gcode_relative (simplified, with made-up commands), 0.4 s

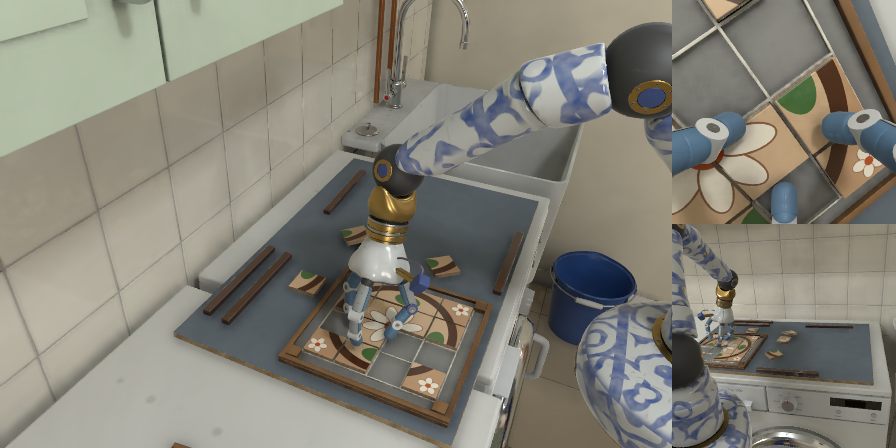R 533 181 46, 0 32 -95, 88 44 15, 54, tips 0 -35 146, 30 17 146, -30 18 146. Base. Camera 307 768 651, 36 -75 -55, -90 -44 2

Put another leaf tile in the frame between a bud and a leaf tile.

G91 G1 X0.0 Y0.5 Z4.6 A0.0 B0.0 C0.0 S57.3
M100 (thumb) 0.0 0.9 0.1
